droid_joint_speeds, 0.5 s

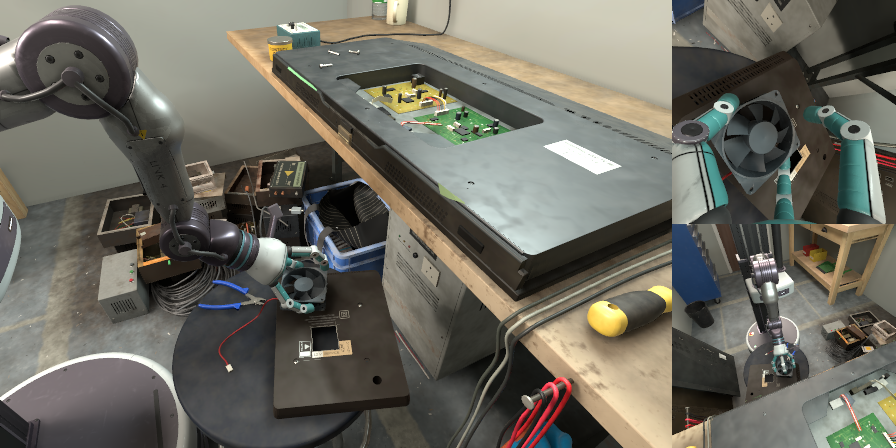R joints 8 67 112 -48 65, 550 -68 605, 75 -11 -65, 15 -94 32, 78, tips 0 -55 123, 25 15 122, -46 27 123. Torso joints 440. Camera 404 -490 1086, 32 70 -63, 91 -42 -1

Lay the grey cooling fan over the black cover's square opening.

[0.29, 0.05, -0.17, 0.13, 0.00, 0.47, 0.000, 0.000, 0.000, 0.000, 0.000, 0.000, -0.002, -0.002, -0.001, 0.000]
